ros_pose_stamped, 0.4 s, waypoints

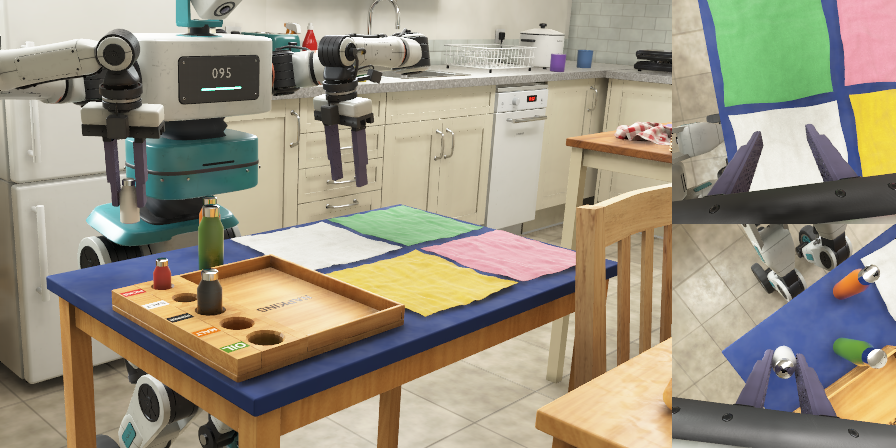R 311 -312 137, -10 10 -99, 70 72 0, 32. L 383 153 134, 1 17 -98, 100 -2 0, 64. Base. Camera 1566 -1006 480, -70 67 -26, 68 73 3
right_pose: {position: {x: 0.3108, y: -0.3116, z: 0.1373}, orientation: {x: -0.376, y: -0.924, z: -0.027, w: 0.067}}
right_gripper: {position: 0.0320}
left_pose: {position: {x: 0.3830, y: 0.1528, z: 0.1340}, orientation: {x: -0.713, y: -0.696, z: -0.063, w: 0.060}}
left_gripper: {position: 0.0637}
base: {forward: 0.0000, left: 0.0000, turn_left: 0.000}

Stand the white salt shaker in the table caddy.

right_pose: {position: {x: 0.3856, y: -0.3246, z: 0.1411}, orientation: {x: -0.327, y: -0.942, z: -0.024, w: 0.066}}
right_gripper: {position: 0.0260}
left_pose: {position: {x: 0.3831, y: 0.1529, z: 0.1338}, orientation: {x: -0.713, y: -0.696, z: -0.063, w: 0.060}}
base: {forward: -0.0001, left: 0.0000, turn_left: 0.000}
